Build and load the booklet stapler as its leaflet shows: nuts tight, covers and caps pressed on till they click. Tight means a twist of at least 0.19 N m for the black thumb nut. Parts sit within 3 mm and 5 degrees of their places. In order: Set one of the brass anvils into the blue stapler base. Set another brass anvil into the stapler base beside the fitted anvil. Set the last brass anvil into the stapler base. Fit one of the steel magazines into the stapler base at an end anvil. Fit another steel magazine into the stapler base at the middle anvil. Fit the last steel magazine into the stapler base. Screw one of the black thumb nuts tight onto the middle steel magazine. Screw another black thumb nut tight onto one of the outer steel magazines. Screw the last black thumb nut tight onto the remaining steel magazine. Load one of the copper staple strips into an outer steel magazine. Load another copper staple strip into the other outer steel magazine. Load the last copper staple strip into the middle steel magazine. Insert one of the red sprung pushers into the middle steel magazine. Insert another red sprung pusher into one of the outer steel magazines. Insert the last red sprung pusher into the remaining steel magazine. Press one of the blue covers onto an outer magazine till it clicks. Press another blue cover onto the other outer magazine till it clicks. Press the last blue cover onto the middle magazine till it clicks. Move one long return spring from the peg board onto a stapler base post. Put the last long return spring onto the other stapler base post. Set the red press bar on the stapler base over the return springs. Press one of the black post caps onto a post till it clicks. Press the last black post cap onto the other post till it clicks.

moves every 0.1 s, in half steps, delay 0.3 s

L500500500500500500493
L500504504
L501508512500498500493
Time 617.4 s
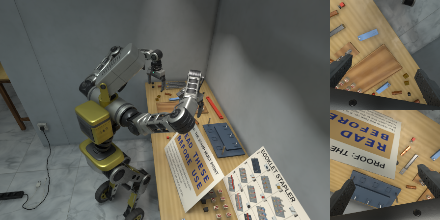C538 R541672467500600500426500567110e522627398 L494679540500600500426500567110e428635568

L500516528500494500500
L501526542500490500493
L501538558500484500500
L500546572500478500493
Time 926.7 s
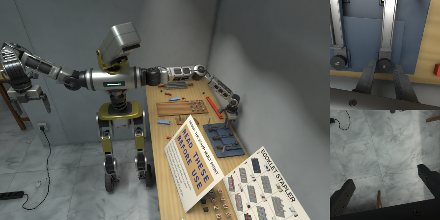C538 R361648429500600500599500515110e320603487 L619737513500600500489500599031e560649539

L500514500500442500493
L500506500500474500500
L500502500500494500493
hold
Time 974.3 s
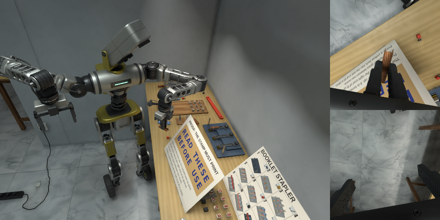C538 R396648409500600500588500548110e338603451 L508694458500600500558500581012e558651510

L601430490502478499500e506446533
L599432491501476497500e502450526
L596440493499476498500e499456519
L584454497500480500500e498462517
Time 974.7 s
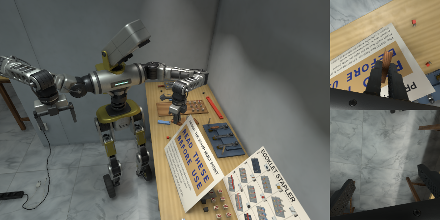C538 R396648409500600500588500548110e337603451 L526680456499600500548501587012e560644517

L570468500500484500500
L557486502499486498500
L552502504499488498500
L552520509501488497500
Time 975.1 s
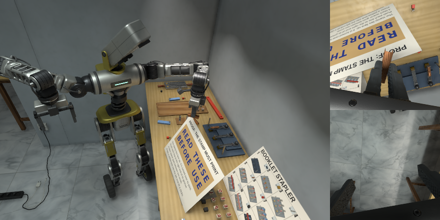C538 R396648409500600500588500548110e337603451 L547667455499600500533500594012e560634522

L554538512502484499500
L559558514500480500500
L565574516500478500500
L568588518500478500500
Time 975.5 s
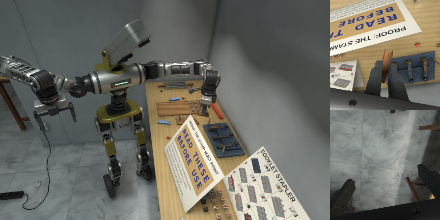C538 R396648409500600500588500548110e337603451 L559666456500600500523500597012e561634524

L569596520499476498500
L568602521499476498500
L565604520499478498500
L565604520499480498500
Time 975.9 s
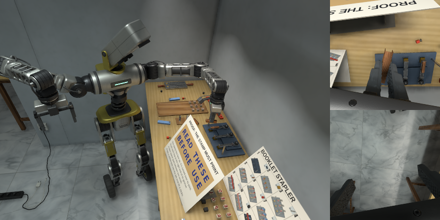C538 R396648409500600500588500548110e337603451 L573682459499600500507500600012e562641529

L565604520500482500500
L562602519500488500500
L559598519499494498500
L549584515
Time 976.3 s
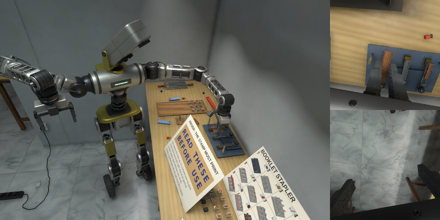C538 R396648409500600500588500548110e337603451 L588705464500600500490500599012e562648531

L537566510e494522471
L522546504
L512526501
L504512500
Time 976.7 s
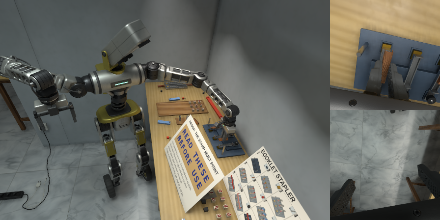C538 R396648409500600500588500548110e337603451 L601727468499600500484500599012e561656526

hold
hold
hold
L504510500498498501500
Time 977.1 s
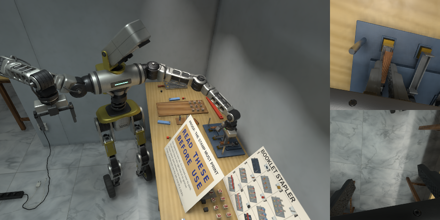C538 R396648409500600500588500548110e337603451 L604734469500600500484500599012e560659523

L507518501498496501500
L504518500
L502514499
L500516500
L500518500
